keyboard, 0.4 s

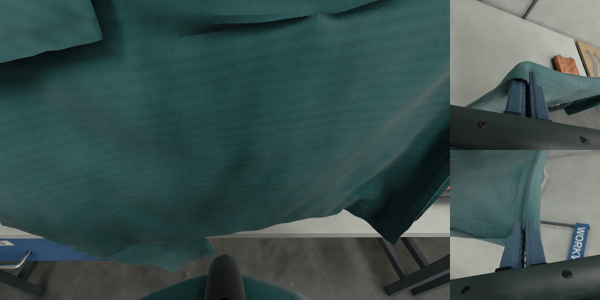R 276 -71 177, -78 50 38, -49 -86 14, 4. L -254 -47 165, 42 48 77, 90 -35 -28, 3. Base. Head 0 42. Camera 1317, 0 67 74, 100 0 0

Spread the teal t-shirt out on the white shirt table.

L> z3
